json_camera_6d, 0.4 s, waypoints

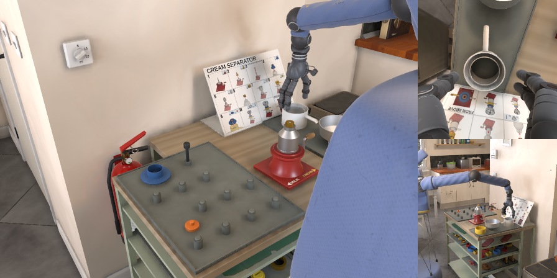R 369 -168 1683, 3 86 51, -72 37 -58, 120, tips 0 -72 177, 15 71 179, -15 70 178. Base. Camera 849, -3 -86 -51
{"arm": {"position": [0.369, -0.168, 1.683], "rotation": [0.691, 0.352, -0.632, -0.723, 0.369, -0.584], "gripper": 0.120, "thumb": [0.000, -0.072, 0.177], "index": [0.015, 0.071, 0.179], "middle": [-0.015, 0.070, 0.178]}, "base": [0.000, 0.000, 0.000]}

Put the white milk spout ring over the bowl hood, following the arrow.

{"arm": {"position": [0.371, -0.162, 1.691], "rotation": [0.689, 0.355, -0.632, -0.725, 0.371, -0.581], "gripper": 0.113, "thumb": [0.000, -0.068, 0.177], "index": [0.015, 0.067, 0.179], "middle": [-0.015, 0.067, 0.178]}, "base": [0.000, 0.000, 0.000]}
